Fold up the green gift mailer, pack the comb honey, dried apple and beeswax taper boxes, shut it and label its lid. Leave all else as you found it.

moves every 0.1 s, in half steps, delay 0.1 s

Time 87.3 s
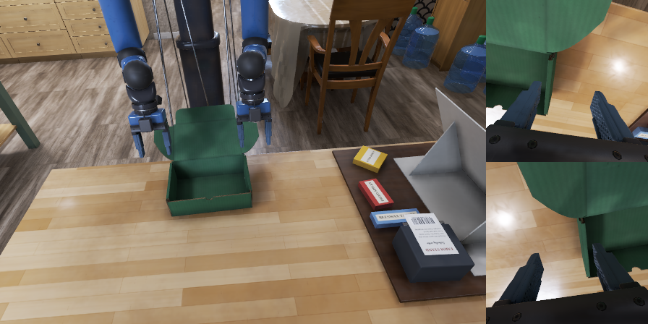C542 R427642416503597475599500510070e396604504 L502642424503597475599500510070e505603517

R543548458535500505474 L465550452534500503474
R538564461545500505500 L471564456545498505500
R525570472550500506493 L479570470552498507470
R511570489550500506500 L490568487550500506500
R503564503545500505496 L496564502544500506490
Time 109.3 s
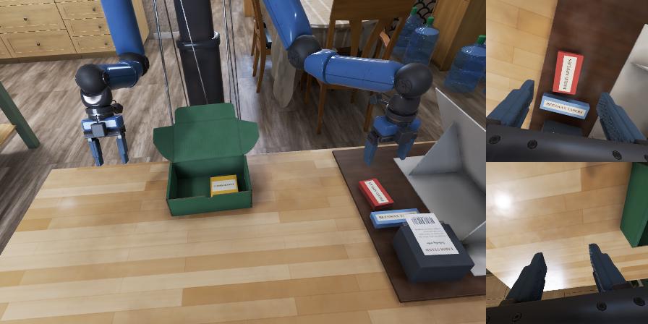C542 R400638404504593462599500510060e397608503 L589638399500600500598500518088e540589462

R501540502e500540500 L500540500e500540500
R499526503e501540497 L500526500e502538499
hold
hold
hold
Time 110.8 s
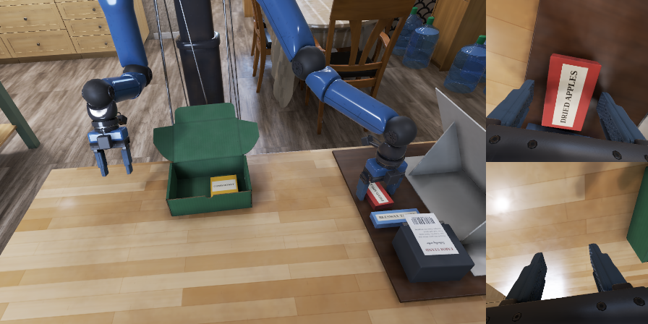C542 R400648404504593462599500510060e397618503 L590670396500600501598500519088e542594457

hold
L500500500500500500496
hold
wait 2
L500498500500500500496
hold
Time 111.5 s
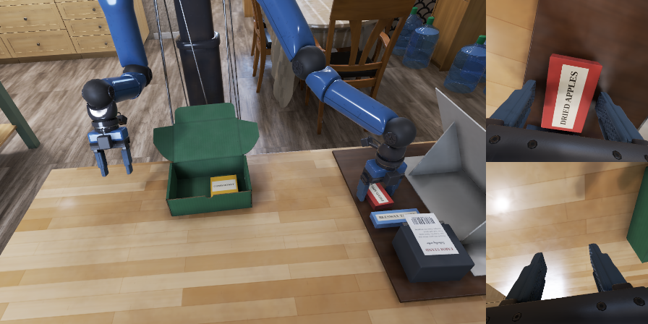C542 R400648404504593462599500510060e397618503 L590671396500600500598500519084e543593457

L500500500500500500496
hold
L500500500500500500496
hold
L500498500498500501496
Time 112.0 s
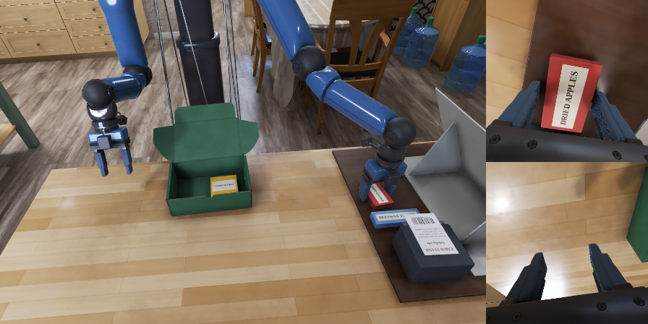C542 R400648404504593462599500510060e397618502 L590671396500600500598500519073e543593457

hold
L499500503500500500496
hold
L500500500500500500496
hold
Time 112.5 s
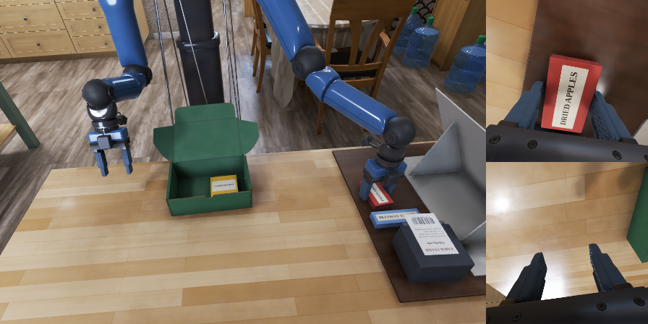C542 R400648404504593462599500510060e397618503 L590671396500600500598500519065e543594457

L500500500500500500496
hold
L500500500500500500496
hold
L500500500500500500496
hold
L499494503500500500505
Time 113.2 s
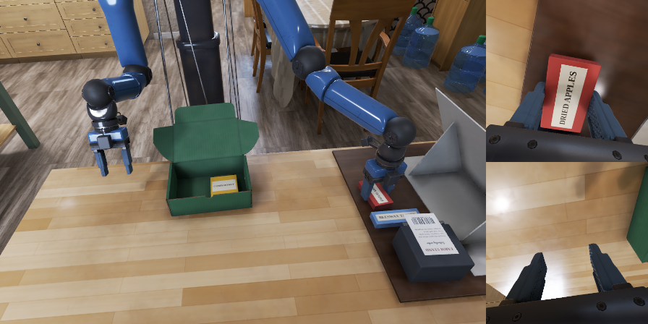C542 R399648404504593462599500510060e397618503 L590671396500600500598500519057e543594457

L499472513
L496444528
L492424544
L491414551
L495404535
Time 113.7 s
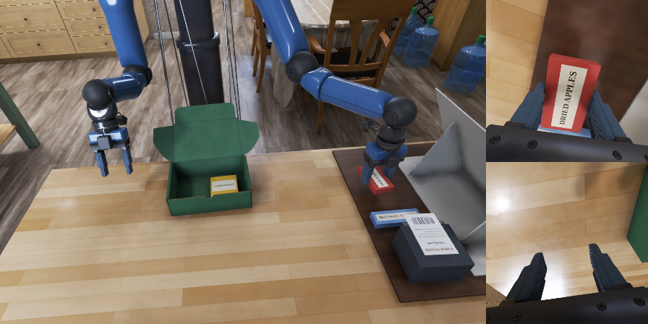C542 R400648404504593462599500510060e397618502 L589661401500600499598500519057e539600464

L498406512
L500440500
hold
L500498500
hold
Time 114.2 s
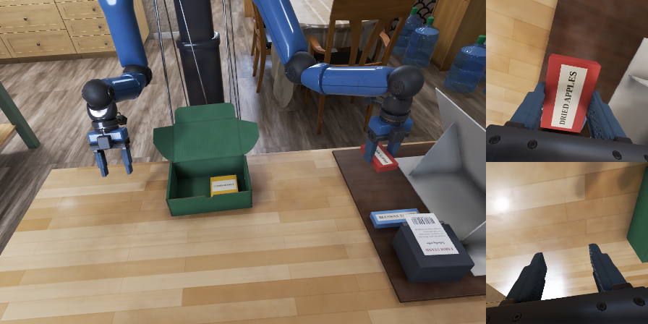C542 R400648404504593462599500510060e397618503 L588643405500600500598500519057e539601466

L494496500
L457490500491502499500
L418482499481506497500
L398478499477506496500
L395474497478506498500
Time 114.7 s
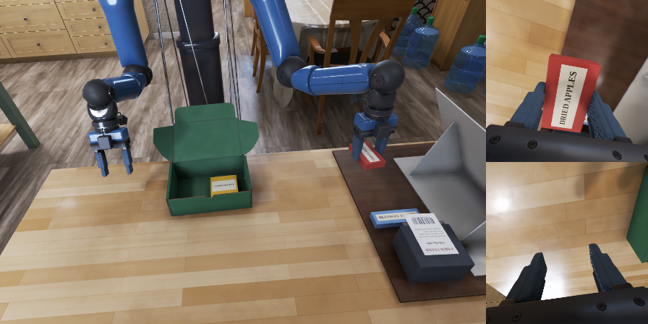C542 R400648404504593462599500510060e397618503 L577640405501600491599500517057e532606470

L398476499478506498500
L400478498478506498500
L400478498478506498500
L400476498478506498500
L398476499478506498500
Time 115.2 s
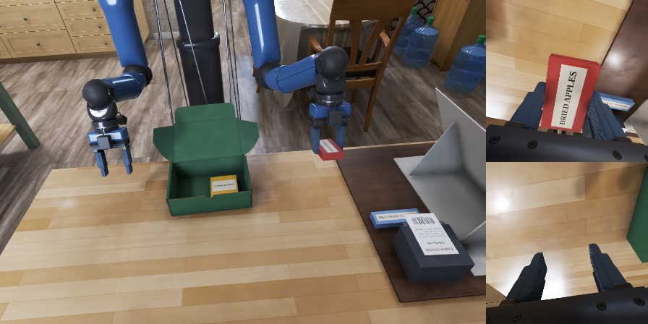C542 R400648404504593462599500510060e397618502 L548633405503595469599501511057e516615485

L398478499480506498500
L399482500482506499500
L399488500487504501500
L397494501492502501500
L398502503
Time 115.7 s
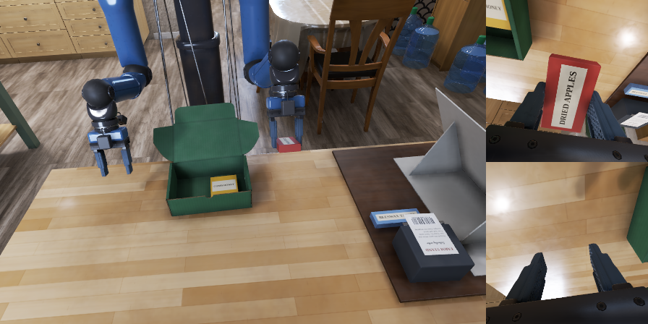C542 R399648404504593462599500510060e397618502 L520629405503589455600500507057e506618498

L398508503503500501500
L396512506507500501500
L396514506509500501500
L398516505509498501500
L398516505510498503500
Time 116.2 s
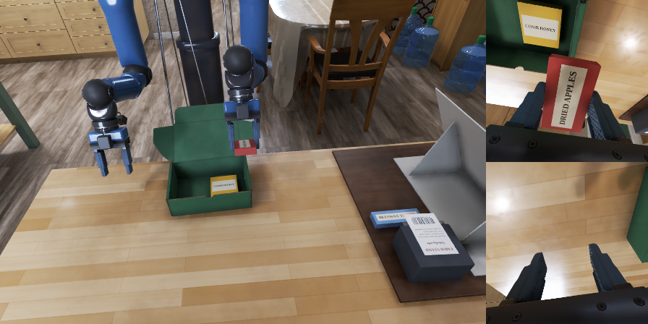C542 R399648404504593462599500510060e397618502 L491631407503591458600500508057e504618500

L396516506510498503500
L397516508510498503500
L398516505509498501500
L398516505509498501500
L405514506508498503500
